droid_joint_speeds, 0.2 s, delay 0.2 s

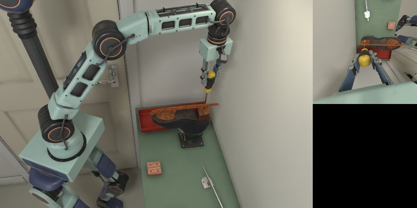R joints -46 34 -12 57 6 88 82, 486 368 1191, 2 0 -100, -72 -69 -2, 32. Torso joints 387. Base. Camera 542 -382 1891, -22 61 -76, 94 34 0

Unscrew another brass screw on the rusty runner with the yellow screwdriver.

[0.21, -0.02, 0.39, 0.02, -0.22, -0.02, -1.97, 1.00, 0.000, 0.000, 0.000, 0.00]
